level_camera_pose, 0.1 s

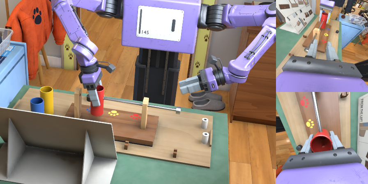R -87 938 1464, 25 97 -3, -18 1 -98, 52. L 229 865 1463, -92 38 -1, -1 0 100, 32. Base. Camera 1066, 4 52 85, 100 -7 0
R478734616525597497482501402052 L557716616408538499499500600032 B500500500

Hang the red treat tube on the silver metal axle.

R482734615525597497482501402039
